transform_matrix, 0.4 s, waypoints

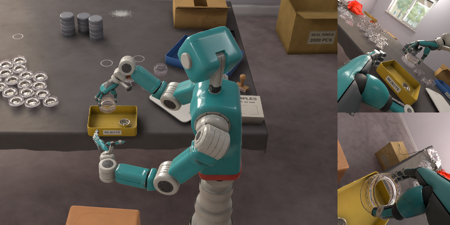R 420 -247 139, 0 0 -100, 92 38 0, 51, tips 10 1 83, 16 63 83, 4 63 82, -6 27 38, -14 26 35. L 376 -74 130, -42 -91 0, -91 42 3, 63, tips 10 24 69, 14 -87 70, 3 -88 71, -8 -88 68, -20 -83 54. Camera 132 1244 1311, 3 -78 -63, -100 -7 4
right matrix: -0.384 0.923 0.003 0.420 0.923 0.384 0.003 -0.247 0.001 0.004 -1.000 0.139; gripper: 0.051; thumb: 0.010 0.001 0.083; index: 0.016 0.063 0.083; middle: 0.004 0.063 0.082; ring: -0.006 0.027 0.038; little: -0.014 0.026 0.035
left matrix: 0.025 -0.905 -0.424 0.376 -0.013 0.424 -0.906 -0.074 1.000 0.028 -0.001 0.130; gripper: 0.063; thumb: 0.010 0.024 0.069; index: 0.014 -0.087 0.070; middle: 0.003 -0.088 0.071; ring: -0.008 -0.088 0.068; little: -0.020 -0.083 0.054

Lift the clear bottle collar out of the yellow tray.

right matrix: -0.773 0.635 0.007 0.404 0.635 0.773 0.006 -0.172 -0.001 0.009 -1.000 0.181; gripper: 0.036; thumb: 0.011 0.019 0.082; index: 0.015 0.053 0.084; middle: 0.004 0.054 0.082
left matrix: 0.025 -0.905 -0.424 0.376 -0.012 0.424 -0.906 -0.075 1.000 0.028 0.000 0.130; thumb: 0.010 0.025 0.069; index: 0.014 -0.088 0.070; middle: 0.003 -0.087 0.071; little: -0.020 -0.083 0.053
